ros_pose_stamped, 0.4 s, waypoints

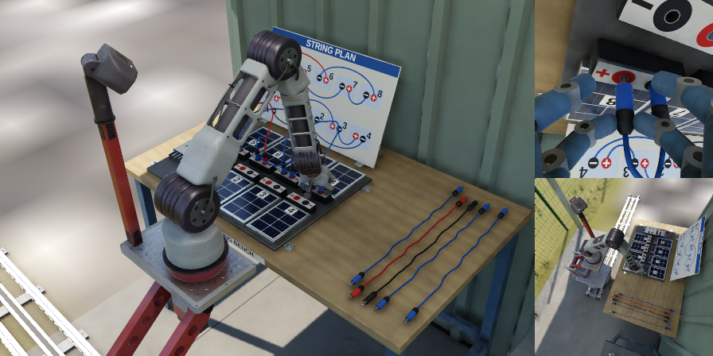R 781 57 84, 50 26 -83, -44 90 2, 43, tips 18 -29 147, 18 30 147, -18 15 145, -18 -13 144. Camera -415 -1007 1267, 55 60 -58, 71 -70 -6
pose: {position: {x: 0.7812, y: 0.0570, z: 0.0843}, orientation: {x: -0.211, y: 0.932, z: 0.074, w: 0.286}}
gripper: {position: 0.0433}
thumb: {thumb_x: 0.0184, thumb_y: -0.0293, thumb_z: 0.1468}
index: {index_x: 0.0184, index_y: 0.0300, index_z: 0.1469}
middle: {middle_x: -0.0184, middle_y: 0.0145, middle_z: 0.1448}
ring: {ring_x: -0.0184, ring_y: -0.0132, ring_z: 0.1441}

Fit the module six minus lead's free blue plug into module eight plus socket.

pose: {position: {x: 0.7810, y: 0.0573, z: 0.0756}, orientation: {x: -0.211, y: 0.932, z: 0.074, w: 0.284}}
gripper: {position: 0.0431}
thumb: {thumb_x: 0.0184, thumb_y: -0.0292, thumb_z: 0.1467}
index: {index_x: 0.0184, index_y: 0.0299, index_z: 0.1466}
middle: {middle_x: -0.0184, middle_y: -0.0043, middle_z: 0.1362}
ring: {ring_x: -0.0184, ring_y: 0.0050, ring_z: 0.1358}
